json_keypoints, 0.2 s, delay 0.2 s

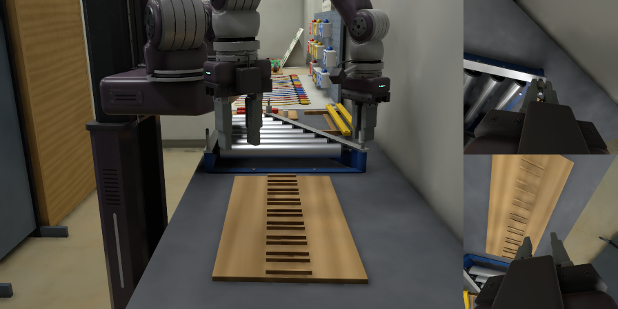R 220 -391 147, 0 0 -100, -79 -61 0, 40. L 435 -93 86, 1 0 -100, 59 -80 0, 16. Base. Camera 350 -1073 325, -20 94 -28, 98 20 -3
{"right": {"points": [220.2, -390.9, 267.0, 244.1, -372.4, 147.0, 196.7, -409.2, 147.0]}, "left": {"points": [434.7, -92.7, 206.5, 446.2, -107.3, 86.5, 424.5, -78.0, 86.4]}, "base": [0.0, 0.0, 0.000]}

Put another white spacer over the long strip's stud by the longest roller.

{"right": {"points": [220.0, -391.1, 266.9, 243.9, -372.6, 147.0, 196.5, -409.4, 146.9]}, "left": {"points": [434.8, -92.5, 193.1, 441.7, -100.8, 73.1, 429.5, -84.4, 73.0]}, "base": [0.2, -0.2, 0.000]}
